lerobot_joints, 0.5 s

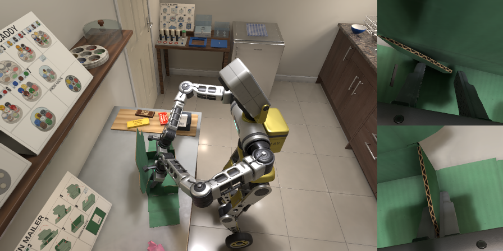R joints 91 23 -116 91 59 -55 80, 542 -81 18, 47 3 -88, 6 -100 0, 2. L joints 84 26 -102 88 58 -67 76, 556 99 37, 44 3 -90, 6 -100 0, 40. Torso joints 439. Base. Camera 416 799 1156, -6 -70 -71, -100 9 0
{"right_j1.pos": 90.7, "right_j2.pos": 23.0, "right_j3.pos": -116.0, "right_j4.pos": 91.4, "right_j5.pos": 59.4, "right_j6.pos": -55.4, "right_j7.pos": 80.3, "right_grip.pos": 2, "left_j1.pos": 83.8, "left_j2.pos": 25.7, "left_j3.pos": -101.9, "left_j4.pos": 88.4, "left_j5.pos": 58.1, "left_j6.pos": -67.2, "left_j7.pos": 76.2, "left_grip.pos": 36, "t1.pos": 439.4, "forward.pos": 0.0, "left.pos": 0.0, "turn_left.pos": 0.0}

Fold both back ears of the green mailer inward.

{"right_j1.pos": 90.3, "right_j2.pos": 23.0, "right_j3.pos": -116.2, "right_j4.pos": 91.1, "right_j5.pos": 59.1, "right_j6.pos": -55.1, "right_j7.pos": 80.4, "right_grip.pos": 0, "left_j1.pos": 90.4, "left_j2.pos": 33.3, "left_j3.pos": -101.0, "left_j4.pos": 104.2, "left_j5.pos": 61.3, "left_j6.pos": -73.9, "left_j7.pos": 80.8, "left_grip.pos": 36, "t1.pos": 438.6, "forward.pos": 0.0, "left.pos": 0.0, "turn_left.pos": 0.0}
